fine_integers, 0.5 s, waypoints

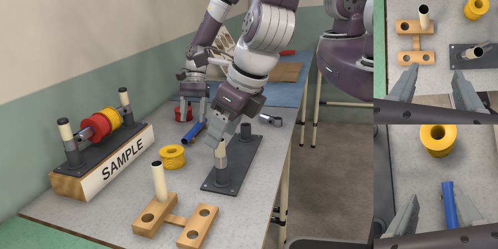R 544 -14 95, 7 44 -90, 99 -17 -1, 58. L 406 340 217, 39 -18 -90, -41 -91 1, 56. Base. Camera 341 853 476, 23 -88 -41, -97 -21 -10
54391,-1394,9530,-21441,-17990,-4935,5783,40622,33983,21661,29069,-6265,6509,5635,0,0,0

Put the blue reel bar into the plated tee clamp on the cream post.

56029,-4054,7208,-22181,-17556,-5070,5783,40635,33957,21656,29069,-6265,6502,5635,16,-5,4
